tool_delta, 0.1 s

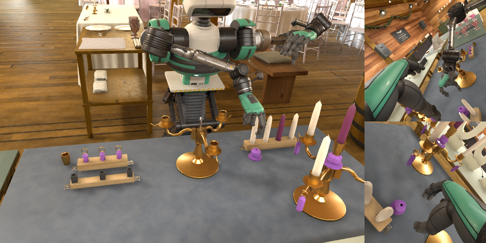R 297 569 996, -2 100 1, 53 1 -85, 60, tips 15 9 125, 23 84 126, 7 85 125, -10 40 66, -21 39 59. L 431 323 1129, -37 87 -34, 63 50 59, 96, tips 15 12 123, 21 -106 124, 4 -106 125, -13 -107 122, -28 -104 102. Base. Camera 716, 2 49 87, 100 -4 0

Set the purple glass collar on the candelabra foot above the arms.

R523512549500501487501t501500500i500500500m500500500r500500500l500500500 L500500500 B500500500
